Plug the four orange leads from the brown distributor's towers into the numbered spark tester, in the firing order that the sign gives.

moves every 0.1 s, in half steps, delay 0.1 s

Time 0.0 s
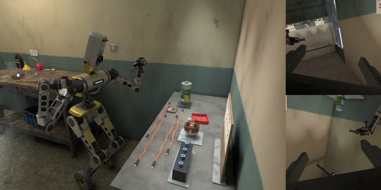C522 R405588527589507545456539581110e340655506 L489588623488507401590458486110e480654683

hold
R500496500 L500496500
R500486500e500486500 L500486500e500486500
R500470500e501470502 L500470500e499470498
R500458500e501458502 L500458500e500458500
R500450500e497450495 L500450500e504450502
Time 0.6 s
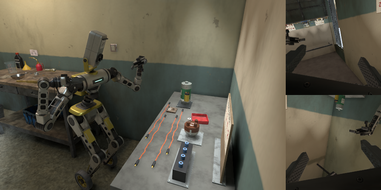C522 R405584527589507545456539581110e340651506 L489583623488507401590458486110e480651683

R500450500e499450494 L500450500e505450504
R500456500e501456497 L500454500e501456502
R500456500e500456500 L500456500e500456500
R500454500e499454498 L500456500e500456500
R500458500e500458500 L500458500e500458500
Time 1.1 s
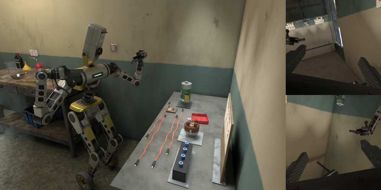C522 R405571527589507545456539581110e340638505 L489570623488507401590458486110e481638684

R500462500e501462502 L500462500e499462498
R500460500e501460502 L500460500e499460498
R500458500e500458500 L500458500e500458500
R500462500e501462502 L500460500e498460501
R500470500e502470508 L500470500e493470497
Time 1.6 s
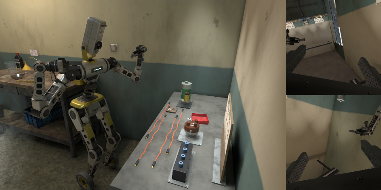C522 R405559527589507545456539581110e340627505 L489559623488507401590458486110e481627683

R500484500e503484510 L500484500e492484495
hold
hold
hold
hold
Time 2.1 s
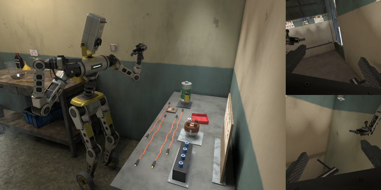C522 R405557527589507545456539581110e340623506 L489556623488507401590458486110e480623683

hold
B503500500
B511500500
B523500500
B534500501
B544500501
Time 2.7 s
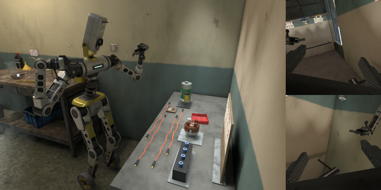C522 R410556523589507545456539581110e344623504 L494556620488507401590458486110e484623680

B552500501
B559500501
B564500501
B566500501
B567500501
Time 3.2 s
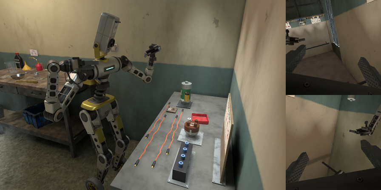C522 R436557507589507545456539581110e369623488 L520556603488507401590458487110e507623665

B565500501
B562500501
B556500501
B549500501
B541500501
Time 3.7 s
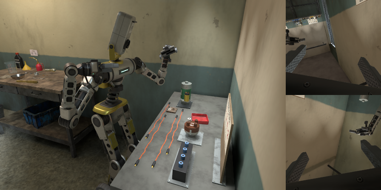C522 R465557489589507546456539581110e398623469 L549556586489507401590458487110e536623647

B531500501
B519500500
B508500500
hold
hold
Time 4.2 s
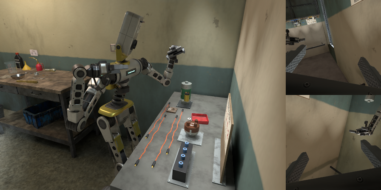C522 R475557482589507546455539580110e410623461 L558556579489507401590458487110e548623639

hold
hold
R505496497500500500460 L497490499498502501460
R509490492503498501460 L490478499498504504460
R519482486505496501460 L480460498497506507460
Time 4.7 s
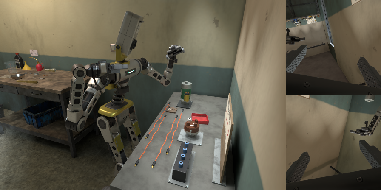C522 R475556482589507546455539580089e410623461 L558555580488506401590458487092e548622640

R529476478508498502482 L473442498495508510479
R540472469511500503500 L462422500493512516500
R549472461514502503500 L455410499495512522500
R556476454514506503500 L454408498493510527500
R559482450513508502500 L457412495493508530500
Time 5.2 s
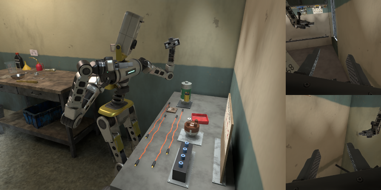C522 R485549474588505547454530583056e408614456 L548536579479500402594471480056e554609644

R559490448514512501500 L466420490492504533500
R559496443514514501500 L477428486491502536500
R556504442512516500500 L490440480490498537500
R556512442512518500500 L502452473488496538500
R554522442511520498500e495490499 L514464468488494538500
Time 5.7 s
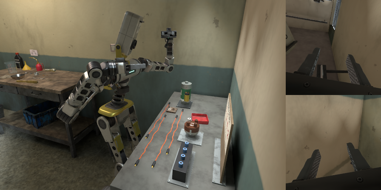C522 R501548460593501537463519591056e407604452 L542517575480485403598500480056e555594651

R550528444510520497500e496494500 L524474462487494536500
R547534446510520497500 L535486458486492534500
R545538447509520495500 L543500455486492534500
R542544449510520494500 L550516451486492534500
R536550452509520492500 L553530449485494533500
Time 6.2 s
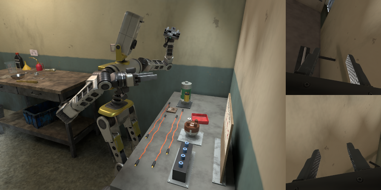C522 R514557445598495520481511597056e406604452 L551513564493469405594530483056e553590656

R533554459509520492500 L555544448485494530500
R529558463508520490500 L556558450489496528500
R525562468508520490500 L555570452492496529500
R521564473508520490500 L553578456493498527500
R515566479510518489500 L551584460497496525500
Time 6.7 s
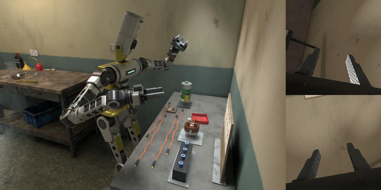C522 R522572435599486501500504600056e407612455 L565528551508459409583553483056e550592658

R511568484512518488500 L550586463501496525500
R508570486512518488500 L549588468503494524500
R503570489511518491500 L548592471505494523500
R497572490512520493500 L550596474507492524500
R493572492514520492500 L547600474509492523500
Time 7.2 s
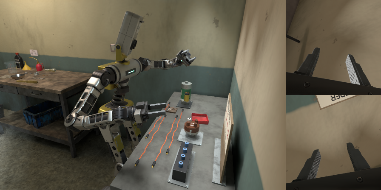C522 R525591431596477482517493598056e408625464 L578552541520463409569571487056e550591659

R489574493515518493500 L547598476511492522500
R486574492514518496500 L546600479512492523500
R482574494514520496500 L546600484513490522500
R478572495515520498500 L546600486515488521500
R476572496514520501500 L547598488518488522500
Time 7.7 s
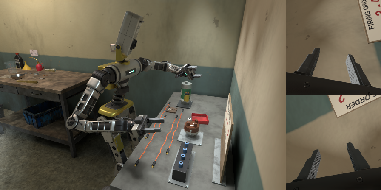C522 R521611429589476462533479592056e405632474 L591578536534478409554584500056e552595656

R476572496514520501500 L549596492520488521500
R474570495514520501500 L550592498520486521500
R472568496515520502500 L552588501520482521500
R472566496515520505500e495520543 L554578505520480521500
R472562496515522505500 L556568508520478521500
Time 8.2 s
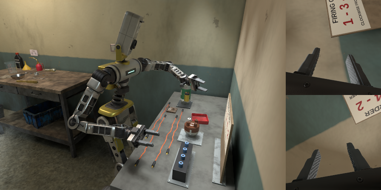C522 R514629428581484444550468581056e402637484 L604603534549502413535591521056e556593651

R471556499515522505500 L555554513519476519500
R472552500513522506500 L552542515519474519500
R473546502513522506500 L543530516519474519500e518458480
R476542503514524508500 L535520519519472519500
R480536505514524508500 L522516517519472519500
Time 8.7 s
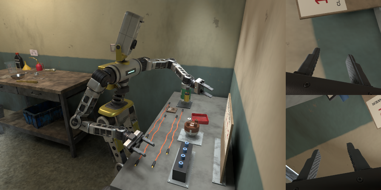C522 R506643428568496427567462564056e401641493 L618615538565525428512590542056e561586646

R481532507514522508500 L509516515520472521500
R484526508514522508500 L493518516520474521500
R485522509514522508500 L480520517520476521500
R488520512515522510500 L466526518522476521500
R490520515516520511500 L459528518524478520500
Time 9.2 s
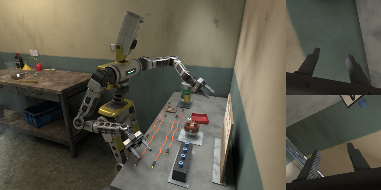C522 R501651430551511415581460543056e404644498 L617619543572549452484580557056e564578640

R490518515516518511500 L450532521527478521500
R492516517516518511500 L445534524527478521500
R493514519516518511500 L438538526526480519500e511488468
R494514518518518510500 L435540528528480518500e511490460
R494514518519518512500 L430542531528480516500e511494453
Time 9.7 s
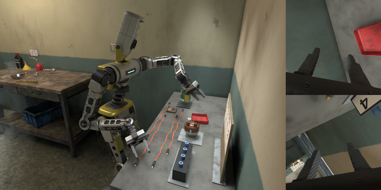C522 R499655435533529410591465522056e411647503 L602629549568571480458559569056e567575632

R494514518517518513500 L428544532530480515500e511504453
R494512518517518513500 L428546532530478515500e511510444
R493514516517518513500 L428550532530478515500
R493514516514518512500 L428548532528478511500
R490516515514518512500 L425550531527478509500
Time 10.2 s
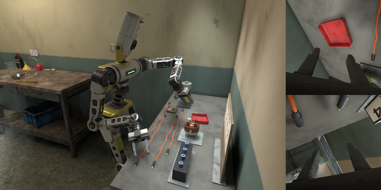C522 R497659439514547413596474501056e422652507 L583641558558580513438533571056e570576618

R492514514516520514500 L424554530525478510500e501522432
R491514512516520514500 L423554528525476510500e497506422
R492516514513520513500 L424554530524474509500e494506424
R490516515513522513500e541500510 L424554530523474507500e489512425
R493514519513522513500e545506508 L424552532522474505500e487530436
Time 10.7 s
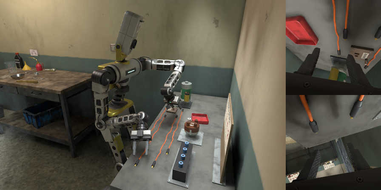C522 R495663443492558419597487481056e433652511 L562655566545578544421512561056e570581600

R493512519512520512500 L425546534521474504500e484536442
R494508518511518510500 L434536531518476503500e485524453
R496506516510514508500 L446528526515480502500
R498504513506510506500 L465518519510486501500
R498502508502506503500 L479510512507492500500
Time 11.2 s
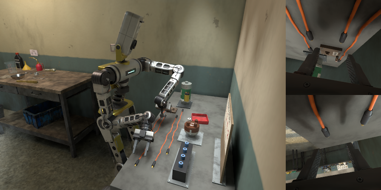C522 R494666448473564428593499465056e444653513 L545665574532569565410501544056e566588586

L490504506
hold
hold
hold
R498508497502500499471 L501508502500498500471
R493520492 L501518506500496500500
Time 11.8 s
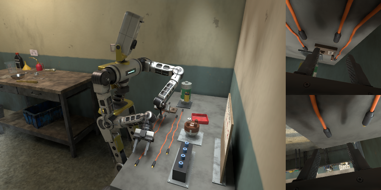C522 R493666449472564429593500463056e445653513 L543666575531568567409500542056e566591585

R488534491 L502534511500494500500
R487542489 L503542512500494500500
R490544492 L502544508500496500500
R495538496 L502540503498496501500
R497530499 L501530502
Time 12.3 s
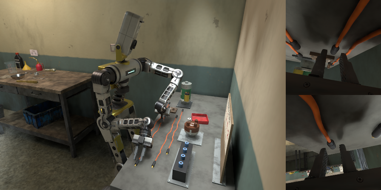C522 R491676446472565429593500463027e442653514 L544676577527568568407500537027e565596586

R500520500 L498518501
L500510500
R500512500501500502473 L500510500498500501473
hold
R502512499
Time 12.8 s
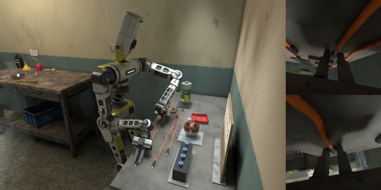C522 R490678447471563428593500462013e441653514 L543678577527568569407500537013e564598586

hold
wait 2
R502504499503498498500 L502504499
R502494499502500496500 L502494499497500499500
R503474498501504490500 L503474498494500494500
R505452497497510483500 L505452497492496486500e510464505
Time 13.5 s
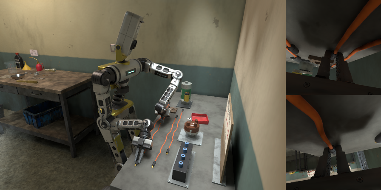C522 R491677446472564429593499462012e441653514 L544677577527568568407501537012e564598586

R510446494494514475500 L511446491488492479500e510456501
R516450488494518471500 L516448483483490473500e508460502
R525456483495520468500 L523456477481490472500
R533462478495520465500e536494483 L531462470479490473500
R538466470495518465500 L538468463477492474500
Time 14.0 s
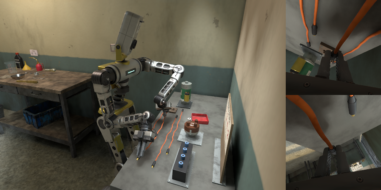C522 R495664443478568430582474449013e446652514 L548664573538571560407526528012e567588587

R543468462496518467500 L542470458474492473500
R547470462496518467500e543486471 L546470456474492473500
R547470462496516467500 L547470455474492476500
R546470460498516466500 L545470454472492477500
R545470463499516463500 L542470453470492478500
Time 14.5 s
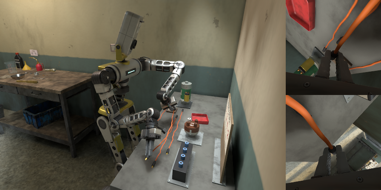C522 R507656434488571430561450439013e458649507 L560656561550573546415552511012e567581588

R542470465500514465500 L539470456470494481500
R539470464502514464500 L536470455468494482500e501474506
R538470465503514463500 L534470456469494484500
R537470468504512465500 L533470454467496485500
R538472470504512465500 L533470454466496486500
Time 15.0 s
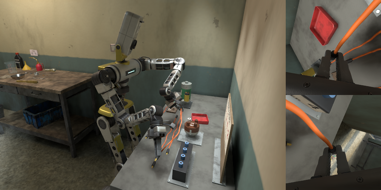C522 R518648424503574432532435431013e469645503 L570647549561574529425565489012e568575590

R536472471506512464500 L532470452465496489500
R534474472509512464500 L534468451464496491500
R533476473511512465500 L533466450464496494500
R533484478513512467500 L527470448463498497500
R532492483513510467500 L523476446464498498500e502494511
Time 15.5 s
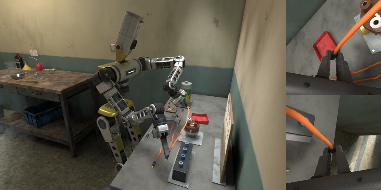C522 R527641416520575437502436424013e477639499 L579639536566575506432564464012e569572594

R530500491515510467500 L520484441463498501500e501500506
R528506497518510468500 L514490435463498504500e501506502
R528510504521510469500 L510496431464498506500
R529510508522510470500 L503496428465498507500
R529508513523510472500e504494500 L500496430464500510500
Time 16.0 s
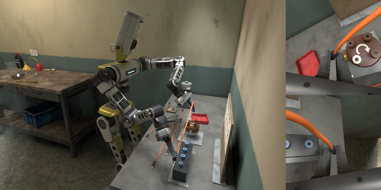C522 R535642415537576447477452415013e483635499 L583636519565574483432546444012e569573595

R527508517526510473500e500496496 L497498434466500514500
R523508519527510474500 L496500439467500515500
R522506517529510475500 L493500446466500518500
R520508518530510480500e505494492 L493504458469500521500
R517506516529508482500e499498487 L494506466473498521500
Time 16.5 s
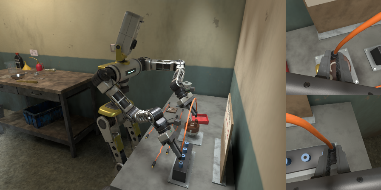C522 R542644420551577462460482410013e485633499 L582635503554574460428516433012e569579593

R509506511524506485500e502496492 L495506477482498516500
R507502508517504490500e505494497 L495504489487500510500
hold
hold
L500500500
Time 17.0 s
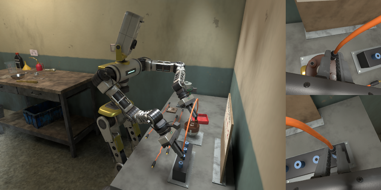C522 R544645422557577472456500410013e486632497 L581636499547573451427500431012e569583595

hold
hold
R498514501500502500500 L503506501
R499526503 L503512501
R499522503 L503516501
L503516501
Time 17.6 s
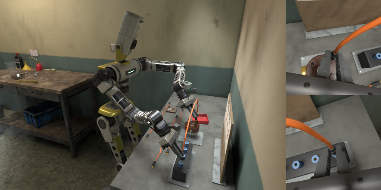C522 R544647422557577472455500411013e485633498 L581638499547573451427500431012e569584595

R500504500 L501514502
R500510500 L501514502
R500514500 L500514500
R500514500 L500514500
R500516500 L500516500
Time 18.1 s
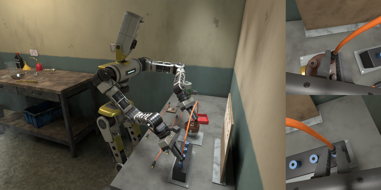C522 R544650422557577471455500411013e484633499 L582641499547573451427500431012e569586595

R500522500 L500520500
L500520500
hold
hold
hold
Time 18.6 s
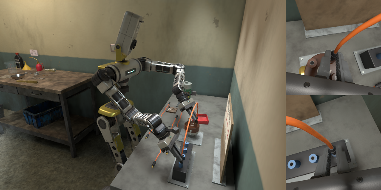C522 R544651422557577471455500411013e483634499 L581642499548572450427500431012e569587595

R500524500503500505500 L500528500506500506500
R498536501505500509500 L498538501507500508500
R497546502506500510500 L497544502508500509500e498508492
R497552502507500512500 L498552504e498508492
R497552502 L498552504511500510500e497514490
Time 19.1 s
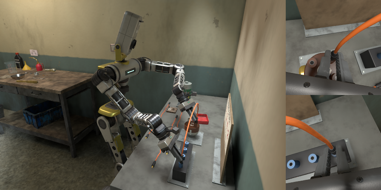C522 R544652423557577471455499411013e483634499 L581643499547573450427500431013e569587595

Le497514490
hold
hold
hold
hold
hold
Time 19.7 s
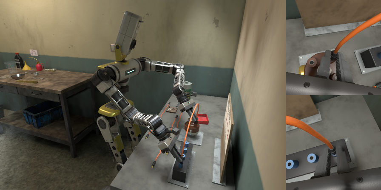C522 R544653423557577471455499411013e483634499 L581644499546574451427500431013e569587594

hold
R498530501505500509500 L498530501506500506500
R498516501505500504500 L498516501504500502500
R500504500504500502500 L500502500501500502500
R500494500501500502500 L500492500500500500500
R500492500500500500500 L500490500
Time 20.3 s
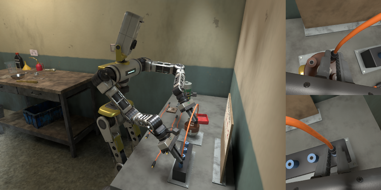C522 R544653422557577472455500411013e483635499 L581644499546573451427500431013e569588595

hold
hold
R498498501 L498498501500500500500
hold
hold
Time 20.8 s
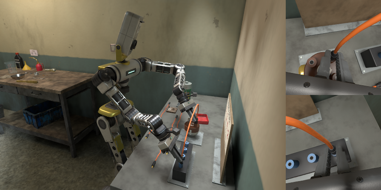C522 R544653422556578472455500411013e483635499 L581644499546574451427500431012e569587595

R498498501500500500500
R498498501500500500514 L498498501499500498514
hold
hold
hold
R499502503 L499502503
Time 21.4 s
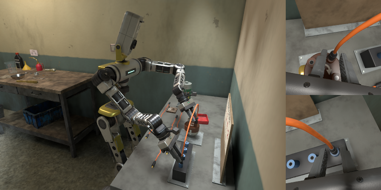C522 R544652422556577472455500411027e483634499 L581643499547573450427500431027e569587595

R497494502 L498494504
R493484504496500500500 L495484508502500496500
R486476504487496506500 L492476514507502489500
R481476507480492510500 L490474518515504482500
R482478504473490514500 L490478518520506476500
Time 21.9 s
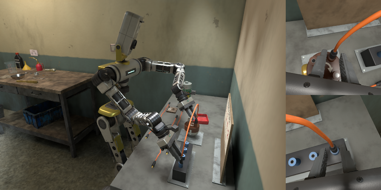C522 R542649423556577469456496410027e483635500 L580640501549573452427504432027e569585596

R487484501468488517500 L492484514525508471500
R491490496468488520500 L499492510527506472500
R495496496469488521500 L503496505528504473500e491476459
R496500498470488523500 L503500505532504476500
R495500499471488525500 L503500505534504479500
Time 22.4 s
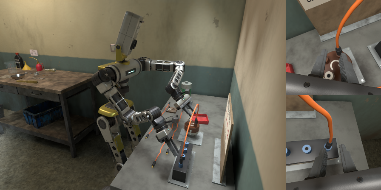C522 R539645423547575453469465412027e478639502 L579637504564568465428537441027e568579589

R490500503474488527500 L503498505535504481500
R485500507475490529500 L503500505535504484500
R481500511477490531500 L501500506536502485500
R479500515478488530500 L503500510538502489500
R478502518479488531500e484512508 L502498515540502492500e481484465
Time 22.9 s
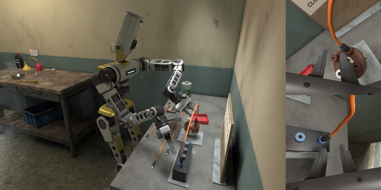C522 R536645425534572439491438422027e473642501 L580636505574565484435565460027e563576577

R478504518482490532500 L500500523539500495500e483482473
R480508521483490534500 L499500533540500497500
R481512519484490535500 L498504543539500499500
R487518517487490536500 L494510553539500502500
R492522514490490537500 L490518565538500505529
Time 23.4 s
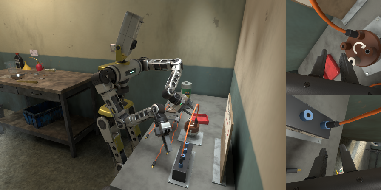C522 R530647430519569430519427434027e468646503 L580636513577563507438577488027e560573571

R493524516492488537500 L489526574538500509500
R493524516492488537500 L486532581538500512500
R490524518494488536500 L481536584537500515500
R485524518494488536529 L478540583535500516500
R480524521497488537500 L477540586535498519500e511510522
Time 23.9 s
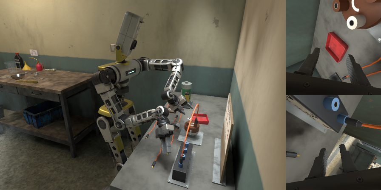C522 R528653434503566425550434444027e466646501 L576643533571564529431571515056e562575575

R475524524500490538500 L477540586534498521500
R472524527500488538500 L478538583533498524500
R471522525500488538500 L479540581530500526500
R472524524502488538500 L479540574528500527500
R476524522504488537500 L481540565525500529500
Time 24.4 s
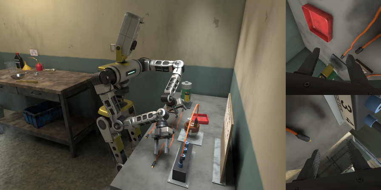C522 R521659441489564424576456452056e462649501 L570654555558565549419548533056e566579582

R480524517506488536500e492496502 L485540556524500532500
R482522513507488535500e502494515 L488536545522500533500
R487518510507488535500e513496529 L489530532519500535500
R492514507508490533500e518498529 L490524522514500531500
R498508504506492525500e516498514 L494516513509500523500
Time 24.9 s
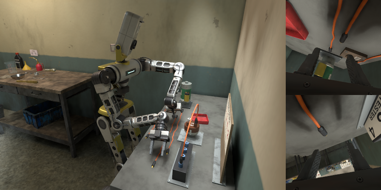C522 R516665445476561425591487460056e461648504 L566664569538567563410513541056e567584588

R498504501504494514500 L496508505507500515500
R500502500501498506500
hold
hold
hold
